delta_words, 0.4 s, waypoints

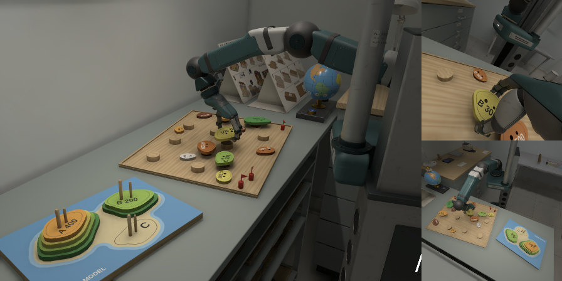R 73 476 1152, 11 97 20, 65 9 -75, 67, tips 15 6 125, 21 88 125, 4 88 125. Base. Camera 541, 1 40 91, 100 -3 0

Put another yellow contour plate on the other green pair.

R left 17 up 14 away 7 tipaway 21 cw 30 tipleft 4 close 15t502524498i499484499m500492500
